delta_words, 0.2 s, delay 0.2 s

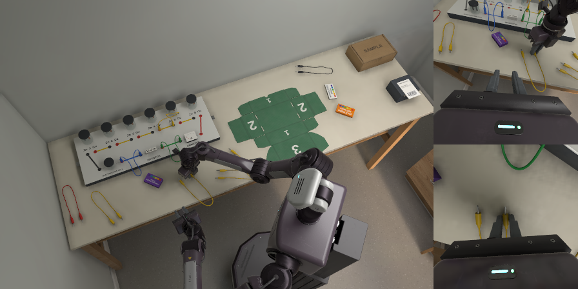R -137 1740 719, 0 100 0, 62 0 78, 15. L -165 1609 487, -38 64 67, 87 0 49, 27. Base. Camera 2612, 0 89 45, 100 0 0

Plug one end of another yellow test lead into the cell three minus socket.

R up 1 away 1 tipaway 2 tipleft 3 open 11 L right 0 B500500500
